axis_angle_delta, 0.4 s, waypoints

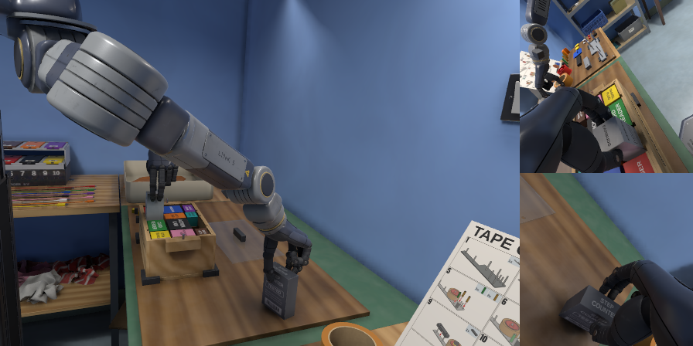R 493 -307 100, 0 0 -100, 95 30 0, 40, tips 15 19 124, 24 74 125, 6 74 125, -10 40 65, -21 39 59. L 271 44 177, -3 -12 -99, -2 99 -12, 35, tips 16 -20 124, 24 -70 126, 6 -70 125, -10 -43 56, -22 -42 51. Base. Camera 172 -905 462, 38 90 -22, 92 -38 8

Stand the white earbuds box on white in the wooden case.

right position: 0.0 0.0 0.0; gripper: 4.2; thumb: 0.0 -0.1 0.0; index: 0.0 0.1 0.0; middle: 0.0 0.1 0.0; ring: 0.0 0.0 0.1; little: 0.0 0.0 0.0
left position: 0.1 0.3 -0.5; gripper: 2.1; thumb: 0.1 -1.3 -0.2; index: -0.1 0.7 -0.1; middle: 0.0 0.5 -0.2; ring: 0.0 0.0 0.0; little: 0.0 0.0 0.0
